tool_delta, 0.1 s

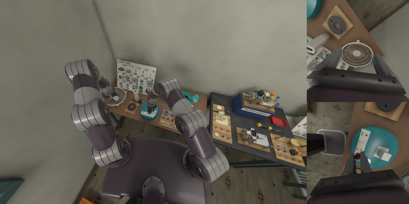R -34 793 420, -14 99 -6, -16 3 99, 18. L -333 700 492, -7 98 19, -93 0 -36, 94. Base. Camera 898, 0 84 55, 100 0 0

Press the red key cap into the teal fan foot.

R540526512494503517482 L500500500 B500500500
